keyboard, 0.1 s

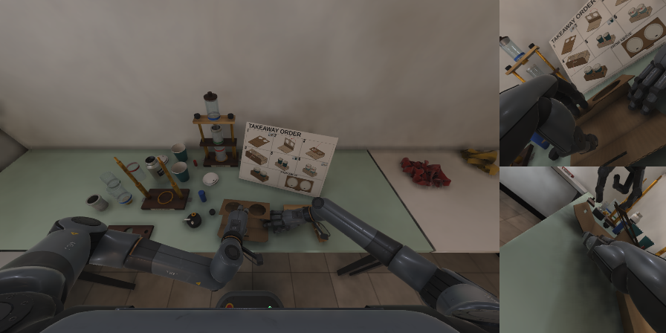R 152 762 297, -24 97 4, -97 -24 7, 28, tips 58 103 74, 33 142 97, 6 153 100, -22 143 97. L -27 641 272, 3 93 38, -9 38 -92, 44, tips 17 -17 124, 26 -79 124, 6 -77 125, -13 -40 66. Base. Head 0 49. Camera 1527, 0 75 66, 100 0 0

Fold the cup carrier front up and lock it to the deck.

R> x15 L> s1 k1 z9 thumb 0 5 0 index 0 -5 0 middle 0 -6 0
